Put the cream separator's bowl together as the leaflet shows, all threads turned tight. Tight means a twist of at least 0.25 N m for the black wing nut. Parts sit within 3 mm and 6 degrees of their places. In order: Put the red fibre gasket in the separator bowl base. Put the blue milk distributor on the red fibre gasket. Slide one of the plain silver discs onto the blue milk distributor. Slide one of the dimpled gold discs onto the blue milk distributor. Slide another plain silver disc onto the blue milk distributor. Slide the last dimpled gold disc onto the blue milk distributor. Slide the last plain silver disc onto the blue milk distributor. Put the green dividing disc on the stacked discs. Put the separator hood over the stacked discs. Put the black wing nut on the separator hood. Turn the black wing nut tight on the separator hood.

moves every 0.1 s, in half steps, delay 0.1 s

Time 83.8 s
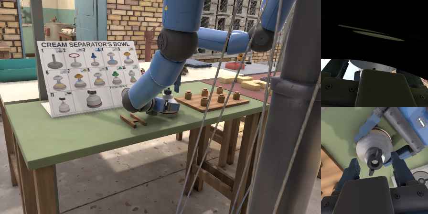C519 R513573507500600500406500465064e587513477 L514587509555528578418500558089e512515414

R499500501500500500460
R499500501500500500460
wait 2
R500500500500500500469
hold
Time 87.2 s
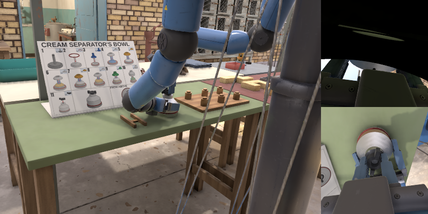C519 R513573507500600500564500423027e586513477 L514587509555528578418500558089e512515414

R500500500500604500500
R500500500500596500500
R500500500500560500500
hold
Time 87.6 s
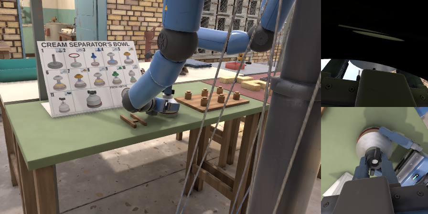C519 R512573507500600500492500400027e586513477 L514587509555528578418500558089e512515414

R500500500500504500500
hold
hold
R500500500500500500537
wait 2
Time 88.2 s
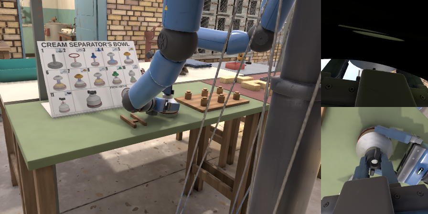C519 R512573507500600500482500402027e586513477 L514587509555528578418500558089e512515414

hold
R500500500
hold
R499500501500492500500
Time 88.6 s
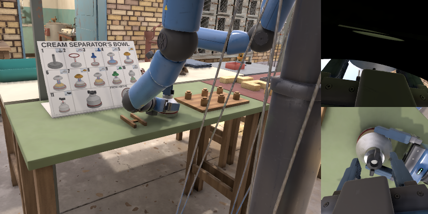C519 R513573507500600500482500402064e587513477 L514587509555528578418500558089e512515414

R499500501500454500500
R499500501500416500500
R500500500500400500500
R500500500500396500500
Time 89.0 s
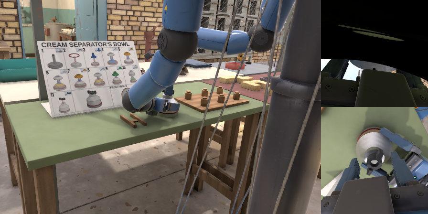C519 R513573507500600500516500401064e587513477 L514587509555528578418500558089e512515414

R501500501500396500500
R500500503500396500500
R499500501500396500500
R499500501500396500500
